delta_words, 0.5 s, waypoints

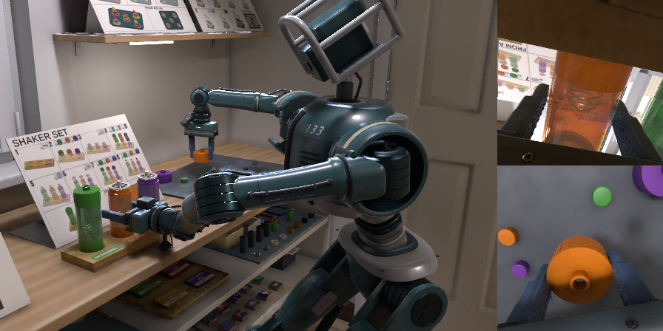R -160 461 1701, 0 100 1, -94 0 34, 59. L -329 468 1188, -89 0 46, -46 0 -89, 67. Base. Camera 558, 0 28 96, 100 -1 0

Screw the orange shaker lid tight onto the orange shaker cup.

R left 37 up 34 near 117 tipnear 1 ccw 21 close 10 L left 1 away 1 tipaway 0 close 20 B500500500
